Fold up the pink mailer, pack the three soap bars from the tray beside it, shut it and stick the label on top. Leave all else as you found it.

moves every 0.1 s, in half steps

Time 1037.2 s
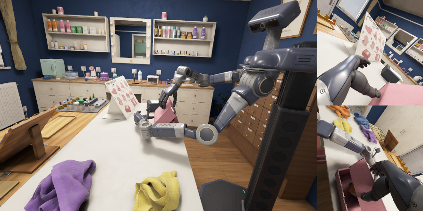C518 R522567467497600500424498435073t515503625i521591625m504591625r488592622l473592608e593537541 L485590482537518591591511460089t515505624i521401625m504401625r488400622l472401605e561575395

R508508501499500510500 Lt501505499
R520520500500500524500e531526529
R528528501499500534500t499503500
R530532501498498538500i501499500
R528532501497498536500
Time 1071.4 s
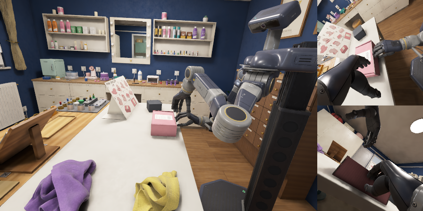C518 R539597472412547500453412500020t515529625i521564625m504565625r487565622l472567609e645585533 L540567441504599487534486407090t515506624i521401625m504400626r488400622l472401605e560541353

R520490502t500496500i500505500m500504500r500505500l500504500 L502476476
R539480504500502500500t500488500i500513500m500512500r500511500l500512500 L501454450
R548456518t500480500i500521500m500516500r500518500l499520500e510476541 L504450435
R545432530t501475500i500525501m500521501r500523500l500520499 L506458431502498500500
R536422543t500476500i500522500m500524500r501518501l501517496 L505466427506490503500
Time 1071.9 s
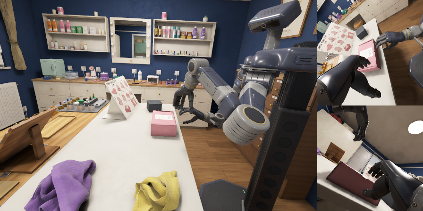C518 R546590474412547501453412500050t515514625i521581625m504578625r487579622l472584610e648580541 L540559430504599487534487407090t515506624i521401625m504400626r488400622l472401605e568539346

R527422552500500498500i500514500r500516499l501510496 L507472425512484505500
R520426560499498494500r500510499l500508497 L509478427515480507500e594532469
R516430567501494492500 L510484435515478507500e589532480
R513434573501494488500 L506492461508486503500
R511438577501492486500
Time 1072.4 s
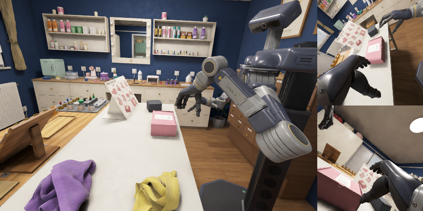C518 R553569492415553498447415498090t514494625i521599626m504599625r487600621l472599605e655566558 L541553412500600500549500413090t515506624i521401625m504400626r488400622l472401605e590547339

R507442582501492484500
R505448578501492484500
R504466546499494490500
hold
R502498500
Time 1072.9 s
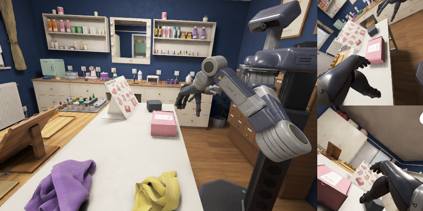C518 R554559507422562493438421495090t514494625i521599626m504599625r487600621l472599605e663544570 L541553412500600500549500413090t515506624i521401625m504400626r488400622l472401605e589547339

hold
L502498500
hold
hold
hold
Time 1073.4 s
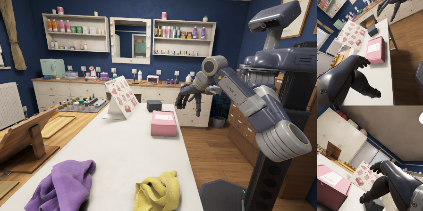C518 R554559507422562493439421495090t514494625i521599626m504599625r487600621l472599605e663545570 L541553412500600499549499413090t515506624i521401625m504400626r488400622l472401605e589547339

hold
hold
hold
hold
hold
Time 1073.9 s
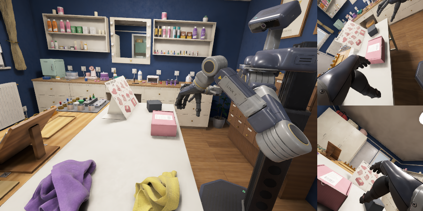C518 R554559507421562493439421495090t514494625i521599626m504599625r487600621l472599605e663545570 L541553412500600499549499413090t515506624i521401625m504400626r488400622l472401605e589547339

done
